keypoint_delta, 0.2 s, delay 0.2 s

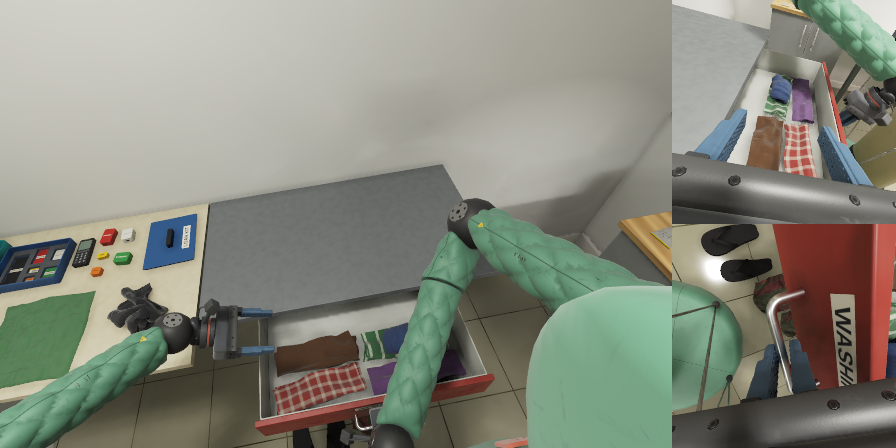R 37 980 182, -6 93 37, -15 -38 91, 14. L -221 776 345, 91 38 16, 17 0 -99, 81. Base. Camera 1645, -6 75 65, 100 7 0

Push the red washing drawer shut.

R499500503499498507502503494 L500500500500500500500500500
